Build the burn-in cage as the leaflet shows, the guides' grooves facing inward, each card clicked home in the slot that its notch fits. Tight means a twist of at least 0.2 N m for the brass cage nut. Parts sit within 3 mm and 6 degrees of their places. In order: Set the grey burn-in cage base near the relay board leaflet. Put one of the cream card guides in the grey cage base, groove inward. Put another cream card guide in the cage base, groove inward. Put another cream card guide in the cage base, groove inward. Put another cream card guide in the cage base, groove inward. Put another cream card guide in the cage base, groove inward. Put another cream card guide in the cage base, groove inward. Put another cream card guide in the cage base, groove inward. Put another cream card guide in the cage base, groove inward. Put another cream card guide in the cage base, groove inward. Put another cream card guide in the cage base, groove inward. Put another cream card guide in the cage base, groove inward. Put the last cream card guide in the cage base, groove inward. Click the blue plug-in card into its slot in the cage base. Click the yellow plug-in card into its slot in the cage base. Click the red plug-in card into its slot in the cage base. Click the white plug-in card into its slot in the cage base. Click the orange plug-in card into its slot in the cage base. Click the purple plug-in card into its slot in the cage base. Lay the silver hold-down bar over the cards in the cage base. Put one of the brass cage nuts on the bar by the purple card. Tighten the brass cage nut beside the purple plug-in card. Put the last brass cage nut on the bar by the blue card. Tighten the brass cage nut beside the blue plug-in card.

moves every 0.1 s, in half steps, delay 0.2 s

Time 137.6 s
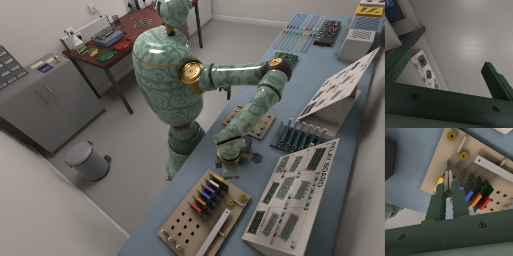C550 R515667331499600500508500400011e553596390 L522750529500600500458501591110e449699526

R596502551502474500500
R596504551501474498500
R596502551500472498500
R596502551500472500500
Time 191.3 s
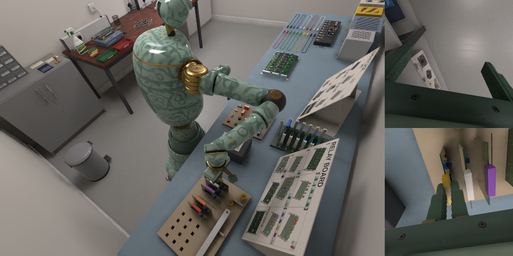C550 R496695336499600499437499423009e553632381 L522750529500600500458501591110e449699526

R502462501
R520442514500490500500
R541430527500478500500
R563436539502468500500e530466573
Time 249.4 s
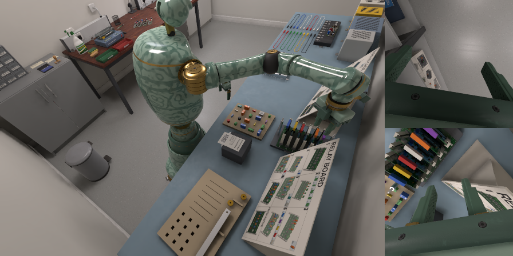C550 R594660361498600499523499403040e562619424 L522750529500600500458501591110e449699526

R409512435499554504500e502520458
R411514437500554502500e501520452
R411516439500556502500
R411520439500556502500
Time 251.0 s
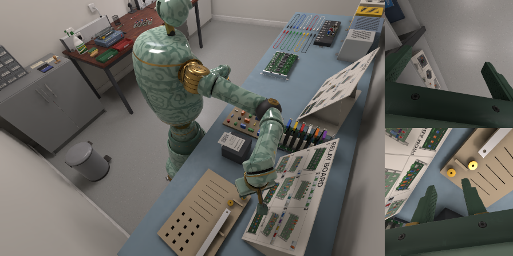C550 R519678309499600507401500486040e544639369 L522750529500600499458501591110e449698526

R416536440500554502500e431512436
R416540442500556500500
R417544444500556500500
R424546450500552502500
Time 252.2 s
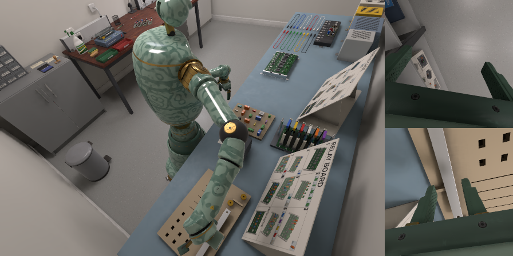C550 R485699284505600507423500563040e512626343 L522750529500600500458501591110e449698526

R500518502500500498500
R502534501
R502542501
R502538501
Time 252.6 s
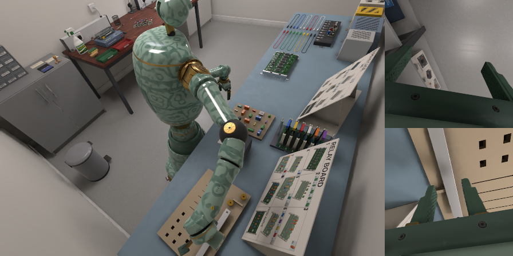C550 R485703284506600507423500563040e511625342 L522750529500600500458501591110e449698526

R503528503500500500500
R500518502
R500508500
R500502500
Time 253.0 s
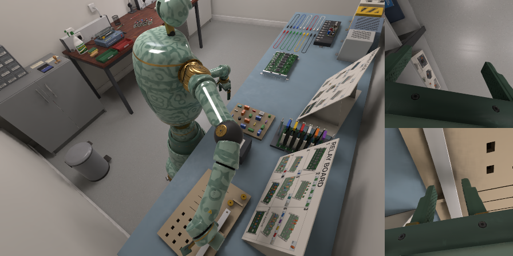C550 R485710285506600507423500563040e507624341 L522750529500600500458501591110e449698526

hold
R500500500500500500460
hold
hold
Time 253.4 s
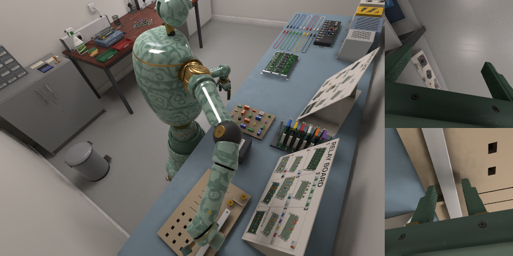C550 R485710284506600507423500563025e507624341 L522750529500600500458501591110e449698526

hold
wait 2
R500476502
R504450507500502500500
R519430520500508500500e571522528
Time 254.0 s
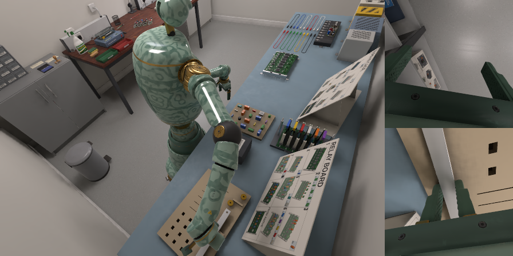C550 R485708285506600507423500563021e509624342 L522750529500600500458501591110e449698526

R539422534500514500500e584526542
R559422548500520500500
R567428558500524500500
R573436563500526500500
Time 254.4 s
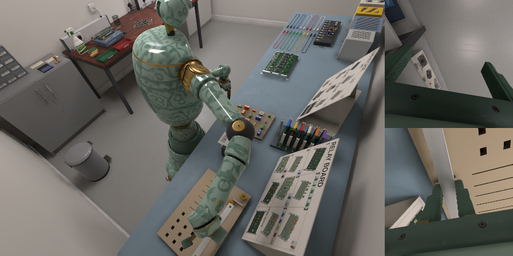C550 R492693291506600506429500570021e526630350 L522750529500600500458500591110e449698526

R577442566500526500500
R578446568500528500500
R578450570500530500500
R579454572502530500500
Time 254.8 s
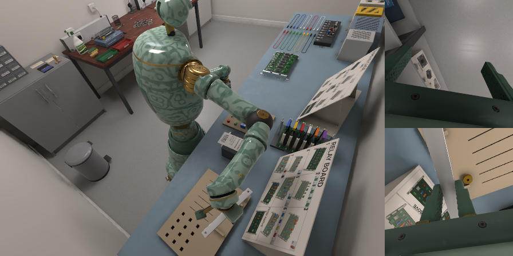C550 R506682303506600503442501581021e542635365 L522750529500600500458500591110e449698526

R579456572502530500500
R577458572502530501500
R579460574500530502500
R579460574500530502500e537482588
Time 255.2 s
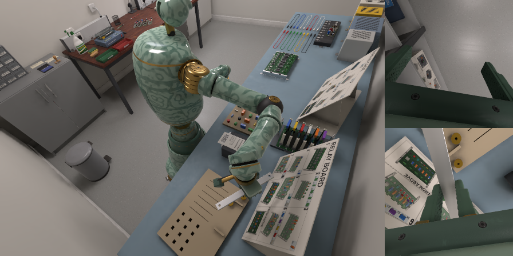C550 R523673318506600501461501592021e553635382 L522750529500600500458500591110e449698526

R579462574502530501500e531476587
R579462574502530501500e525470589
R579464574502530501500e519468590
R582464575502530501500e513470589
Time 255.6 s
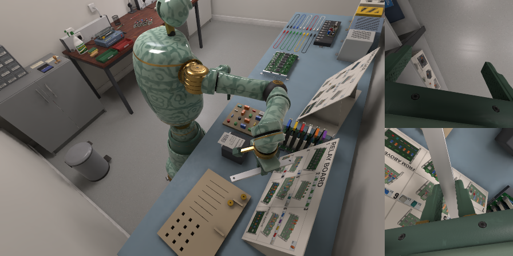C550 R543664335504600500484501599021e560631401 L522750529500600500458501591110e449698526

R582466575500530502500e506474587
R581470573500530502500e501482582
R581474573502530500500e497482575
R582480575502530500500e494482569
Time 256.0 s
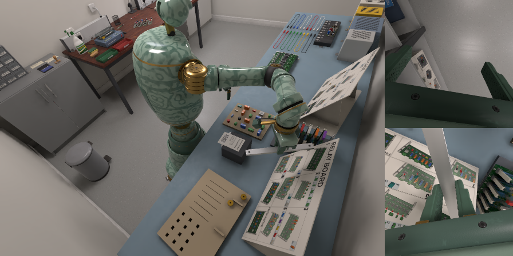C550 R558658349503600499504501600021e562627420 L522750529500600500458501591110e449698526

R582484577502530501500e491484564
R582492577502530501500e489494556
R582502575502532501500e489500548
R581516573500532502500e489510540
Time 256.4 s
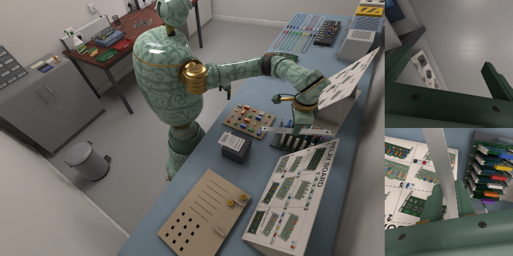C550 R576654365501600499526501597021e560624433 L522750529500600500458501591110e449698526

R578530570500528500500e489522531
R568554562502524500500e490544519
R557574550502522500500e490558511
R538582532502516500500e491560504
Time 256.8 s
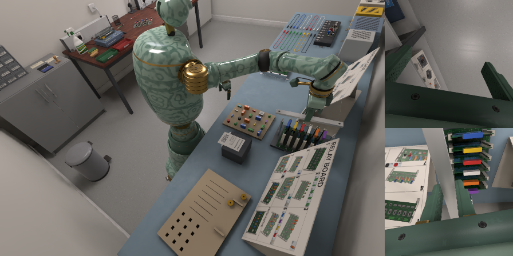C550 R595661382499600499548501588021e558629440 L522750529500600499458501591110e449698526

R521578520
R508560508
R502540500500502500500
R500518498
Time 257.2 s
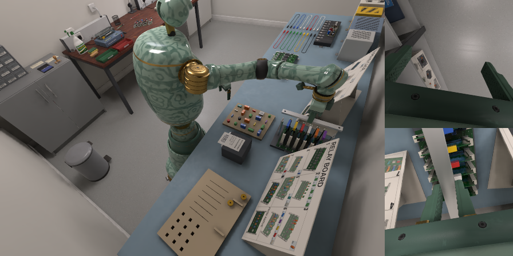C550 R601676387499600500554501584021e555642440 L522750529500600500458501591110e449699526

R498504499
hold
hold
hold
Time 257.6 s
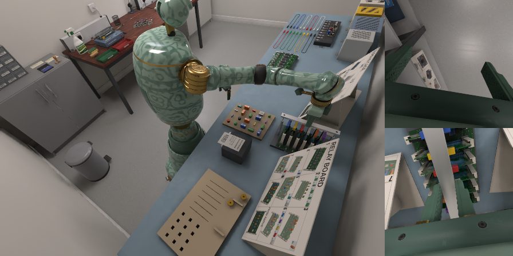C550 R601680387499600500555501583021e555644440 L522750529500600500458501591110e449699526

R500502498
R499506496
R500508498
R500508498
R498508500
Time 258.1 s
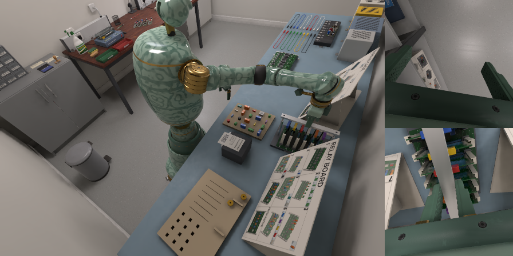C550 R601681387499600500555501583021e555645439 L522750529500600500458501591110e449699526

R500512500
R500514500
R498510499
R500508498
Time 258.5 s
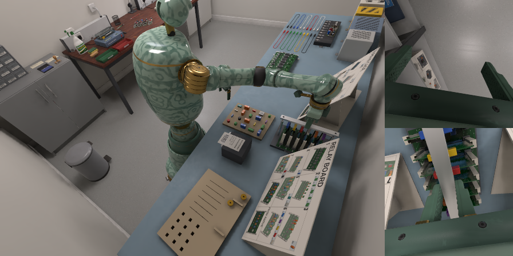C550 R601683387499600500555501584021e554647439 L522750529500600500458501591110e449699526

R500508500
R500510500
R500510500
R500504500
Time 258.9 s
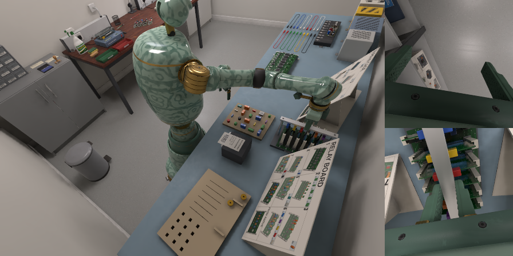C550 R601686387499600500555501583021e554649438 L522750529500600500458501591110e449699526

hold
hold
R500502498500500502519
hold
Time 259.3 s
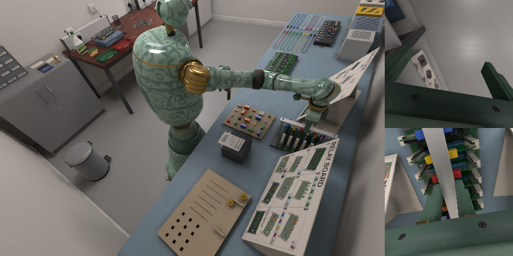C550 R601686387500600499555501583021e553650438 L522750529500600500458501591110e449699526

hold
hold
R498486500
R498466500
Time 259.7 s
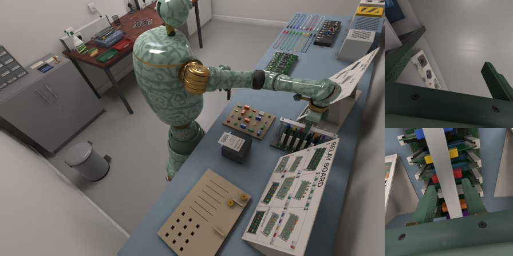C550 R601687386499600500555501583040e554650438 L522750529500600500458501591110e449699526

R490450492500494498500
R472446478500484500500
R450460461500470500500
R431486444500458500500
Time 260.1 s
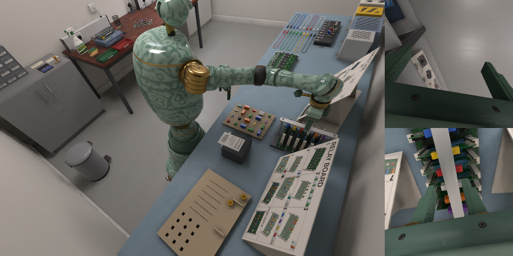C550 R597676383499600500548501588040e556642440 L522750529500600500458501591110e449699526

R421506435500450500503
R417514429499448502500
R415518430499448502500
R418518431498448500500e513476468
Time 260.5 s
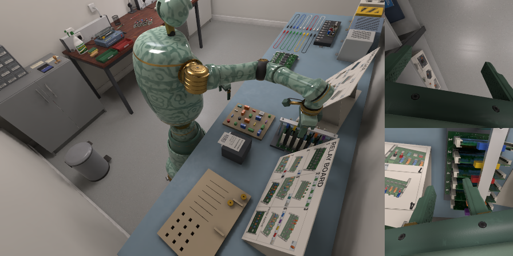C550 R583677372500600500519500598043e557637438 L522750529500600500458501591110e449699526

R418520431498446500500
R418522431498446500500
R418522431498448500500
R418522431498448500500
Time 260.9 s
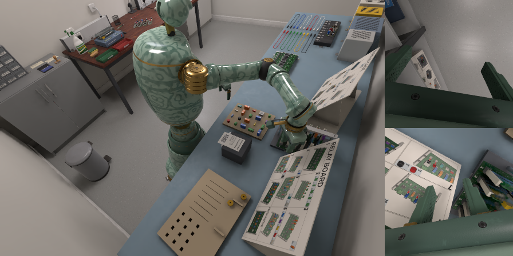C550 R565682357500600500480500598043e560632430 L522750529500600499458501591110e449699526

R418524433499448502500
R420526433499448502500
R420526433500448500500
R420528433500448500500
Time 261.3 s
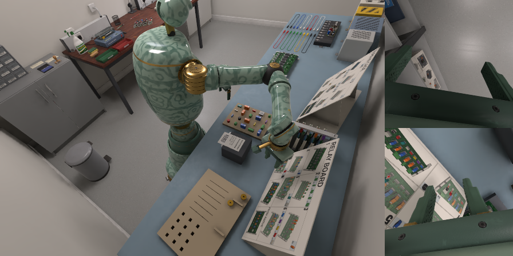C550 R546688341500600500440500580043e562629415 L522750529500600499458501591110e449699526

R420532433498448500500
R423534436498448500500
R429536443498452500500
R438540449498456500500
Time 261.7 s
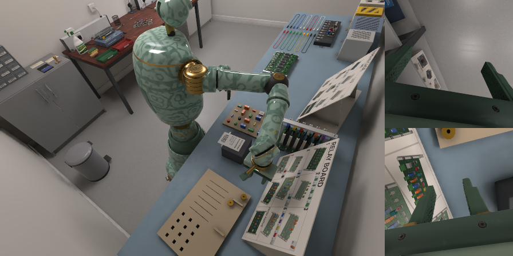C550 R530695328500600500415500552043e559628395 L522750529500600499458501591110e449699526

R456538463498468500500
R475530479498482500500
R487520491498492500500
hold
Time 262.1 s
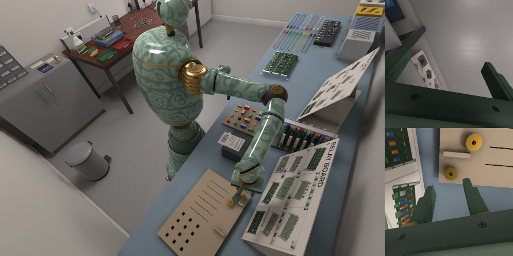C550 R522702321500600500406500534043e555630384 L522750529500600500458501591110e449699526

hold
R500500500
R500500500
R500508500
R499522502502500501500
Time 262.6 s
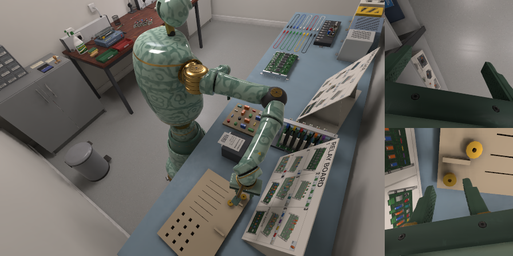C550 R521703321500600499406501533043e554631383 L522750529500600500458501591110e449699526

R499532504
R499536502
R498532500
R500522500
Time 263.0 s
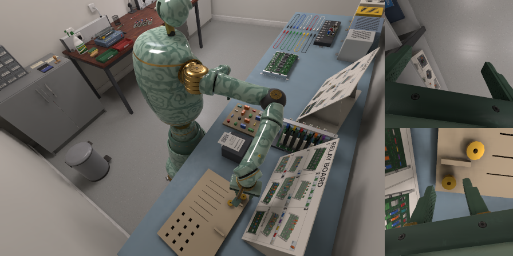C550 R521708321500600501406500533043e554634383 L522750529500600500458501591110e449699526

R500510500
hold
hold
R500500500500500500460
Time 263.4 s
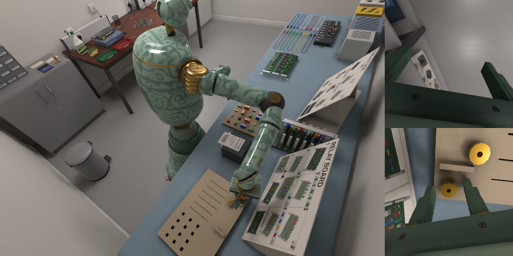C550 R521713321500600501406500533043e553636382 L522750529500600500458501591110e449699526

R500500500500500500460
R500500500500500498475
hold
hold
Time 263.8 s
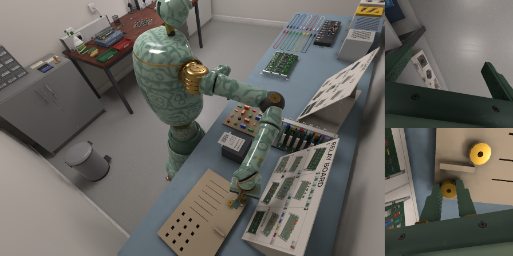C550 R521713321500600500406500533022e553636382 L522750529500600500458501591110e449699526

hold
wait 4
R500478502500486500500
R503452503500470500500
R519430510500454500500
